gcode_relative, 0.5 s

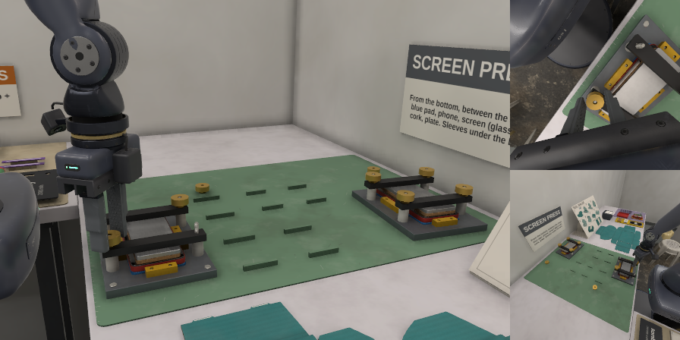R 267 -82 62, 0 0 -100, 60 80 0, 33. Base. Camera 236 -635 320, 37 88 -31, 92 -38 1

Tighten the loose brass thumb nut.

G91 G1 X-0.3 Y0.1 Z-0.3 A0.1 B-0.2 C-30.9 S23.8
